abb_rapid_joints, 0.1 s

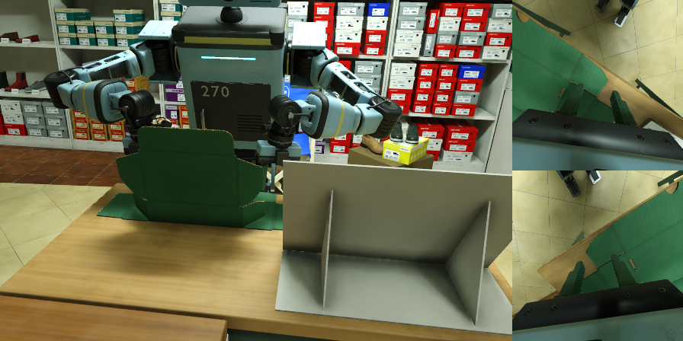R joints 90 46 -81 115 77 -85 -93, 426 -174 40, 0 10 -100, 32 94 9, 50. L joints 79 43 -67 115 72 -95 -96, 428 171 42, 0 -10 -100, -31 95 -9, 50. Torso joints 457. Base. Camera 1448 227 494, -92 -9 -37, -11 99 2
T_ROB_R: MoveAbsJ [90.2,45.8,-81.4,115.5,76.8,-85.3,-92.7], vmax, fine, tool0;
T_ROB_R: g_MoveTo 49.6;
T_ROB_L: MoveAbsJ [78.7,42.6,-66.7,114.9,71.7,-94.7,-95.6], vmax, fine, tool0;
T_ROB_L: g_MoveTo 49.6;
Set_torso [456.9];
Set_base [0.0,0.0,0.0];

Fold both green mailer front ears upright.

T_ROB_R: MoveAbsJ [89.5,45.5,-84.0,114.7,74.6,-82.7,-109.9], vmax, fine, tool0;
T_ROB_L: MoveAbsJ [78.1,42.7,-69.5,114.0,69.8,-91.4,-113.2], vmax, fine, tool0;
